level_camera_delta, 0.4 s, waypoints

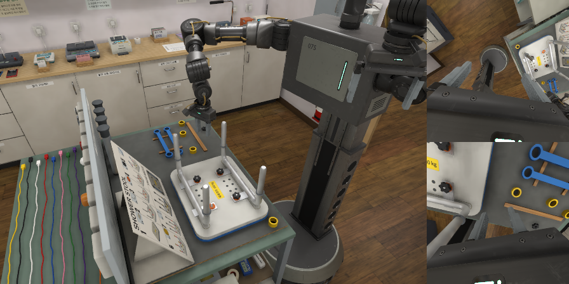R -50 714 1007, 0 100 0, -80 0 60, 44. L 385 319 574, 0 100 0, -96 0 29, 110. Base. Camera 876, 0 61 79, 100 1 0

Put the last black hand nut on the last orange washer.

R497506653500498499500 L500500500500500500500 B500500500
